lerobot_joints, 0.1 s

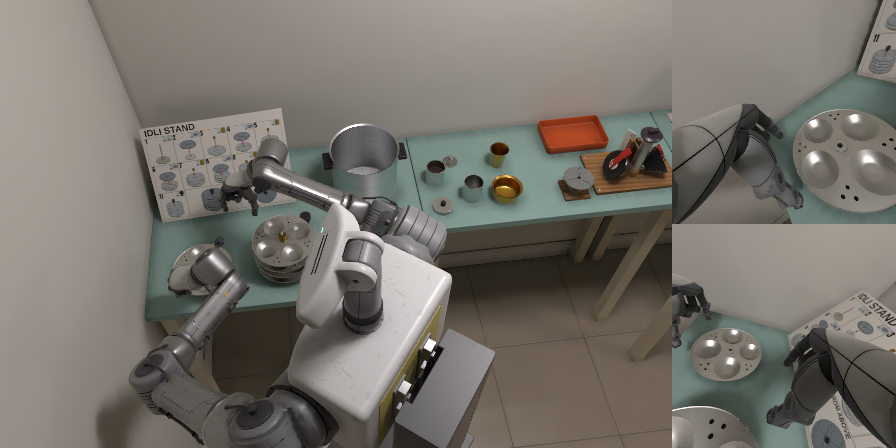R joints 23 32 -9 99 44 -76 7, 667 -317 142, -6 17 -98, 96 29 -1, 47, tips 11 7 134, 16 93 136, 7 47 80, -11 44 71. L joints 58 11 -85 76 22 -82 122, 664 -78 59, 8 -15 -99, -87 -50 0, 60, tips 10 1 135, 16 -103 136, 7 -47 76, -11 -44 68. Torso joints 900. Base. Camera -208 413 1564, 35 -47 -81, -84 -54 -5
{"right_j1.pos": 22.5, "right_j2.pos": 32.2, "right_j3.pos": -8.8, "right_j4.pos": 98.9, "right_j5.pos": 44.3, "right_j6.pos": -76.0, "right_j7.pos": 7.2, "right_grip.pos": 46, "right_thumb_x.pos": 11.4, "right_thumb_y.pos": 6.6, "right_thumb_z.pos": 134.2, "right_index_x.pos": 15.9, "right_index_y.pos": 93.4, "right_index_z.pos": 135.8, "right_middle_x.pos": 6.6, "right_middle_y.pos": 46.7, "right_middle_z.pos": 80.0, "right_ring_x.pos": -10.5, "right_ring_y.pos": 43.6, "right_ring_z.pos": 71.3, "left_j1.pos": 58.5, "left_j2.pos": 10.6, "left_j3.pos": -84.7, "left_j4.pos": 76.3, "left_j5.pos": 21.8, "left_j6.pos": -81.9, "left_j7.pos": 122.4, "left_grip.pos": 58, "left_thumb_x.pos": 10.1, "left_thumb_y.pos": 1.1, "left_thumb_z.pos": 134.5, "left_index_x.pos": 16.5, "left_index_y.pos": -102.9, "left_index_z.pos": 136.3, "left_middle_x.pos": 6.8, "left_middle_y.pos": -46.8, "left_middle_z.pos": 76.0, "left_ring_x.pos": -10.6, "left_ring_y.pos": -43.8, "left_ring_z.pos": 67.5, "t1.pos": 899.8, "forward.pos": 0.0, "left.pos": 0.0, "turn_left.pos": 0.0}

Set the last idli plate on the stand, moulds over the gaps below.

{"right_j1.pos": 26.3, "right_j2.pos": 28.8, "right_j3.pos": -12.4, "right_j4.pos": 90.2, "right_j5.pos": 43.4, "right_j6.pos": -70.9, "right_j7.pos": 3.4, "right_grip.pos": 59, "right_thumb_x.pos": 9.3, "right_thumb_y.pos": -3.4, "right_thumb_z.pos": 134.2, "right_index_x.pos": 15.9, "right_index_y.pos": 103.4, "right_index_z.pos": 135.8, "right_middle_x.pos": 6.6, "right_middle_y.pos": 47.1, "right_middle_z.pos": 79.4, "right_ring_x.pos": -10.5, "right_ring_y.pos": 43.6, "right_ring_z.pos": 71.4, "left_j1.pos": 58.4, "left_j2.pos": 10.5, "left_j3.pos": -84.9, "left_j4.pos": 76.1, "left_j5.pos": 21.5, "left_j6.pos": -81.9, "left_j7.pos": 123.0, "left_grip.pos": 58, "left_thumb_x.pos": 9.8, "left_thumb_y.pos": 1.1, "left_thumb_z.pos": 134.5, "left_index_x.pos": 16.6, "left_index_y.pos": -103.7, "left_index_z.pos": 136.5, "left_middle_x.pos": 6.7, "left_middle_y.pos": -46.8, "left_middle_z.pos": 76.2, "left_ring_x.pos": -10.6, "left_ring_y.pos": -43.9, "left_ring_z.pos": 67.9, "t1.pos": 899.7, "forward.pos": 0.0, "left.pos": -0.2, "turn_left.pos": 0.0}
